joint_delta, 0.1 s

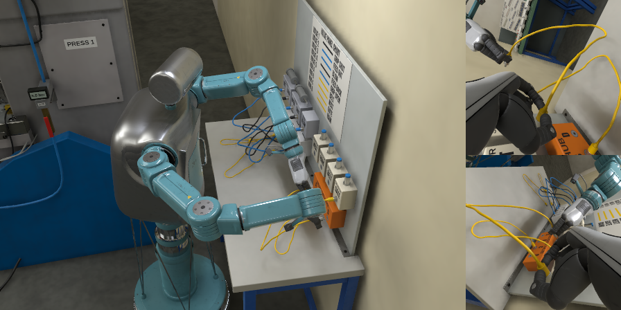R joints 104 53 -87 67 129 -79 -100, 574 -308 244, 39 11 -91, -26 97 0, 3, tips 18 34 107, 19 57 107, 6 45 62. L joints 113 0 -107 77 86 -39 -3, 552 -128 200, 43 8 -90, -18 98 1, 1, tips 18 -35 105, 19 -58 107, 7 -45 63. Torso joints 317. Base. Camera 456 -1292 1245, -11 79 -61, 99 12 -2

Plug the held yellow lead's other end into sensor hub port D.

R498499500498501500498498t500507497i502492495m500500500 L441485460485424551546499t502484492i502516489m500500500 T501 B500500500
